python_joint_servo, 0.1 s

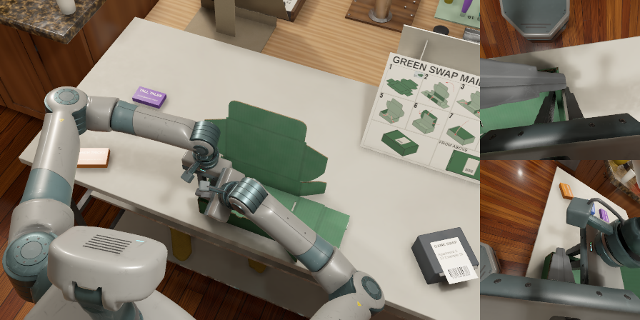R joints 54 12 -67 114 53 -72 162, 505 187 91, 16 67 -72, 93 13 34, 0. L joints 83 41 -98 110 80 -80 79, 554 195 16, 0 0 -100, -15 99 0, 24. Torso joints 671. Base. Camera -70 -306 1299, 49 31 -82, 52 -85 -1
right.servo_j([0.950, 0.203, -1.161, 1.988, 0.918, -1.265, 2.832])
right.gripper.move(0.000)
left.servo_j([1.444, 0.714, -1.706, 1.924, 1.400, -1.403, 1.379])
left.gripper.move(0.024)
torso.move(0.671)
base.move(0.000, 0.000, 0.000)

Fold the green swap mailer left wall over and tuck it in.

right.servo_j([0.945, 0.200, -1.176, 1.966, 0.919, -1.270, 2.823])
left.servo_j([1.445, 0.714, -1.705, 1.921, 1.403, -1.404, 1.375])
torso.move(0.670)
